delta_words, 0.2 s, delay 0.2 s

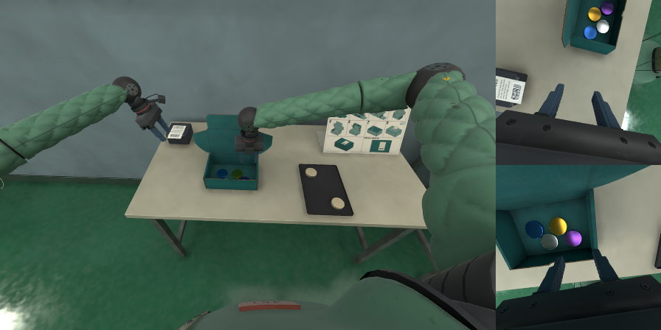R 7 608 568, -1 100 1, 100 1 4, 50. L -352 529 643, 35 94 -1, -4 0 -100, 51. Base. Head -12 48. Camera 1552, 0 75 66, 100 0 0

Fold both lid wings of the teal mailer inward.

R right 66 up 74 away 18 tipaway 6 ccw 36 tipleft 7 L right 86 away 38 tipaway 0 B500500501
